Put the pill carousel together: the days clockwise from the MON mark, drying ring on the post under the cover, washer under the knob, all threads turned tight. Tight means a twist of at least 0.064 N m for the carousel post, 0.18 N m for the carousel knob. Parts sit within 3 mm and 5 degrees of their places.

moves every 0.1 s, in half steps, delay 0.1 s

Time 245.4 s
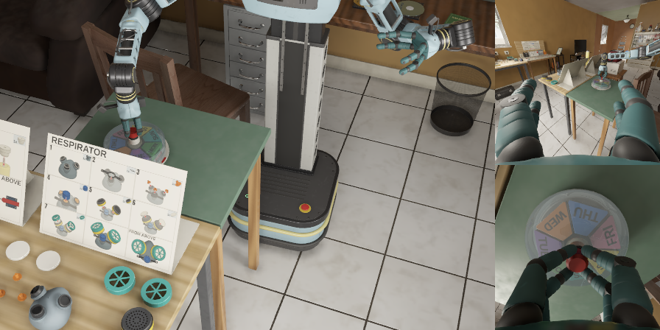C545 R406832625500600500470500595006t519492630i519514628m481510630r481485628e415765701 L599758623406507467467502594112t519566631i519434631m481434631r481566631e620792700

Ri500510500m500485493r500492499
Ri500513502r500488501
hold
hold
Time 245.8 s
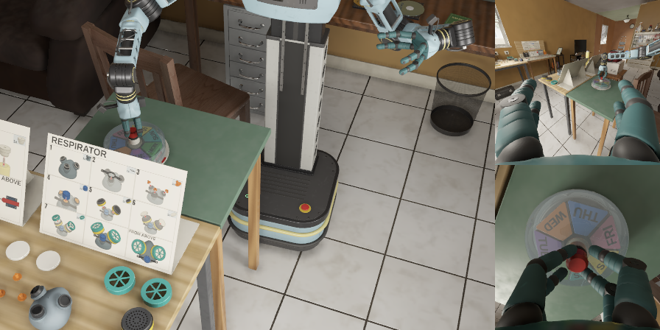C545 R406832625500600500470500595017t519492630i519525629m481510630r481475628e415765701 L599758623406507467467502594112t519566631i519434631m481434631r481566631e620792700

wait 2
Rt499504498i500499500m500492497
R502498501500500500500t500501500i500499500m500501500r500501500
Rt500498500i500502500m500502500r500499500
R502500501t500496500i500504500m500504500r500496500
R501500503500498500500t499483500i500510500m500515499r500490501
Rt499479500i500506501m500518499r500493502
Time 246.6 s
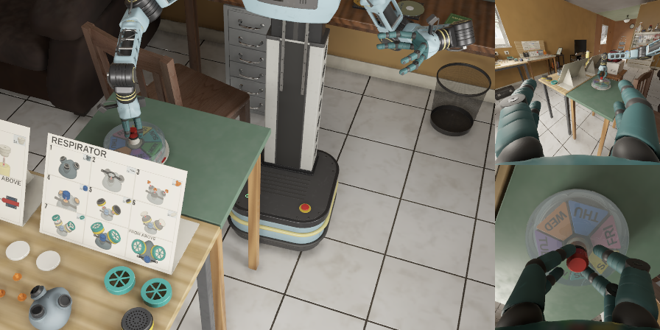C545 R406832625500600500470500595025t520490630i519530629m481513631r481470628e415766700 L599758623406507467467502594112t519566631i519434631m481434631r481566631e620792700

R501500503t499485501i500501502m500513500r500498502
R501500503500500500500t500495501i500496502m500505501r500504502
R501498503i500493501r500507501
R502496501t500502500i500493500r500507500
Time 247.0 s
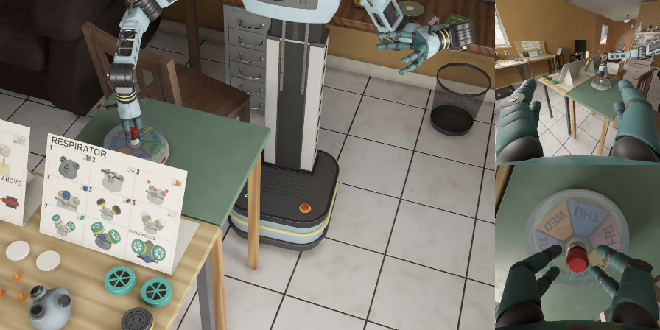C545 R406833625500600500469500595048t519470631i519535631m481529631r481465630e415766701 L599758623406507467467502594112t519566631i519434631m481434631r481566631e620792700

Rt500501500m500499500r500505500
R502496501i500498500
hold
hold
R503468506499498506500t500490500i500510500m500510500r500490501
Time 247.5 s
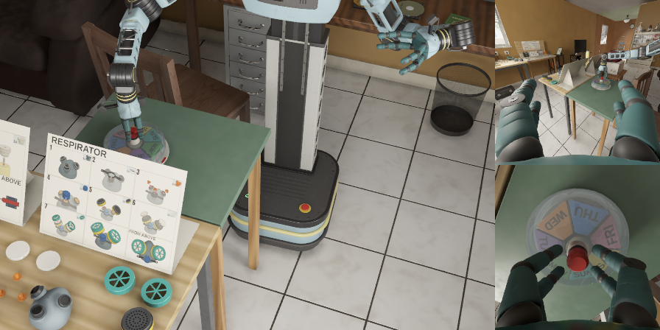C545 R407832625500600500469500595040t519472631i519528631m481528631r481472631e415765701 L599758623406507467467502594112t519566631i519434631m481434631r481566631e620792700

R507438511495494513500
R520412530484480537500i500508500r500492500
R537408548473468560500e469464591
R551416561466460573500e486494607
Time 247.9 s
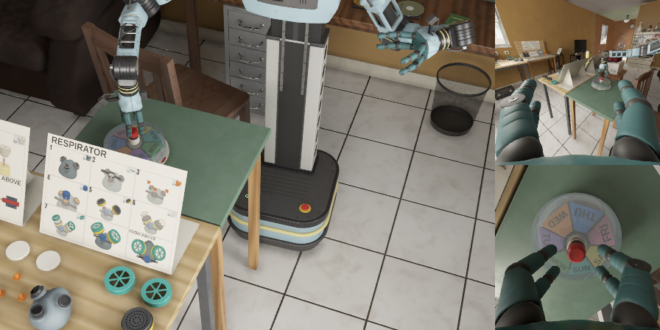C545 R407825627493600497466500594058t519463631i519537631m481536631r481463631e413763705 L599758623406507467467502594112t519566631i519434631m481434631r481566631e620792700

R554428563461458572500e505522613
R547438559460462567500e519534612
R538448554459466560500e526528609
R530458545466474548500e524518592
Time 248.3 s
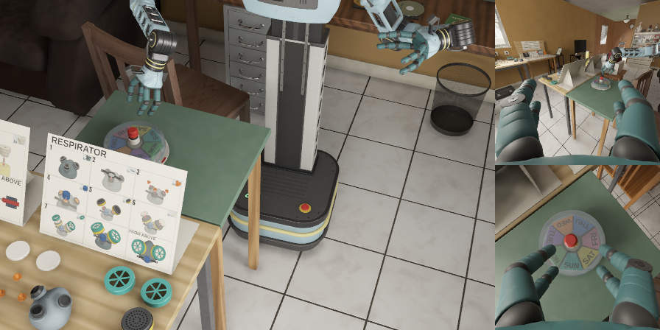C545 R415812636458587473446500584060t519462631i519538631m481538631r481462631e412763722 L599758624406507467467502594112t519566631i519434631m481434631r481566631e620793700

R520472530479484529500e518510558
R510486515489492515500
hold
hold
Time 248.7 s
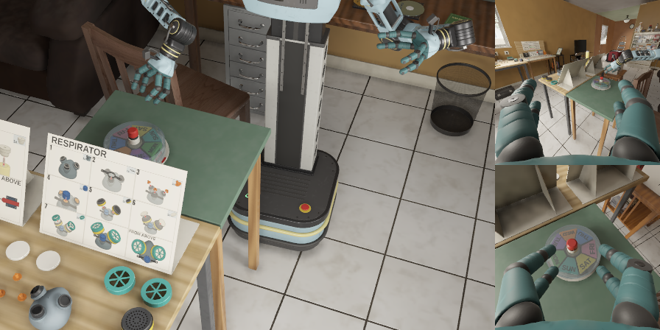C545 R418807641446571455436500577060t519462631i519538631m481538631r481462631e415765734 L599758624406507467467502594112t519566631i519434631m481434631r481566631e620792700

hold
hold
hold
hold
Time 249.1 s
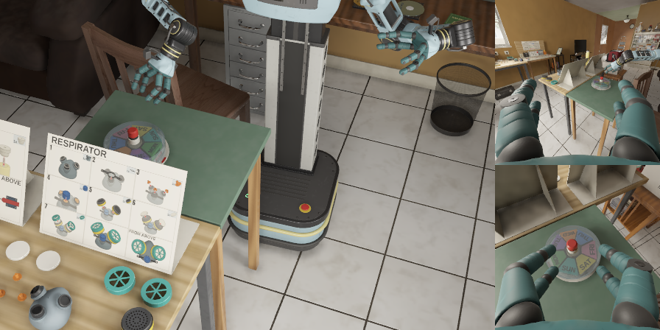C545 R418807641446571455436500577060t519462631i519538631m481538631r481462631e415765734 L599758623406507467467502594112t519566631i519434631m481434631r481566631e620792700

hold
hold
hold
hold
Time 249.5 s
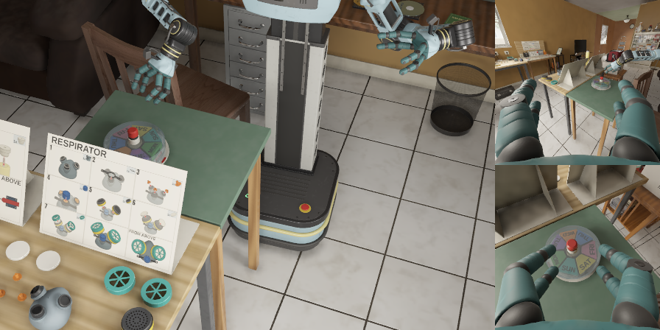C545 R418807641446571455436500577060t519462631i519538631m481538631r481462631e415765734 L599758624406507467467502594112t519566631i519434631m481434631r481566631e620792700

hold
hold
hold
hold
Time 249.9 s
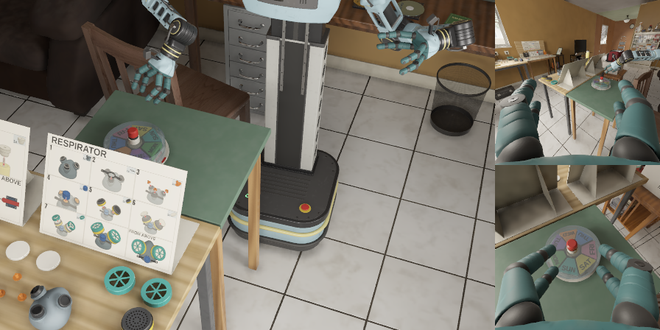C545 R418807641446571455436500577060t519462631i519538631m481538631r481462631e415765734 L599758623406507467467502594112t519566631i519434631m481434631r481566631e620792700

done
